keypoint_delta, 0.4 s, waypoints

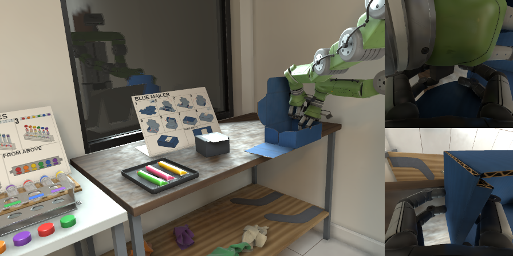R 541 415 1396, -34 94 -2, -68 -26 -69, 7, tips 19 -12 129, 18 11 129, -18 11 127, -18 -12 129. L 542 327 1458, 29 86 41, -69 49 -54, 33, tips 18 23 129, 18 -26 131, -18 -26 130, -18 26 131. Base. Camera 426, -2 24 97, 100 7 0

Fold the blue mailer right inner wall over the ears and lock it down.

R495502496502500500511505509t500502500i498497498m499494498r498503499 L491507492498503496505499501t500505502i500500500m500500500r500500500 B500500499
